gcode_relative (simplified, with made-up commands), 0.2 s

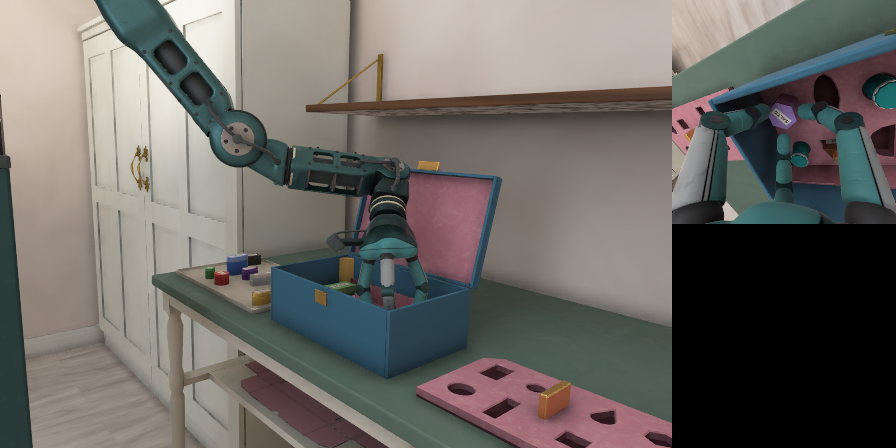R 416 -326 70, -10 -25 -96, 70 67 -24, 40, tips 0 -28 152, 24 14 153, -25 15 152. Base. Camera -109 -907 349, 57 80 -17, 82 -58 2

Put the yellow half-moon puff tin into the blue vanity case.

G91 G1 X6.8 Y27.9 Z21.1 A1.2 B0.8 C4.4 S42.5
M100 (thumb) 0.0 -1.0 0.0
M100 (index) 1.2 0.7 0.0
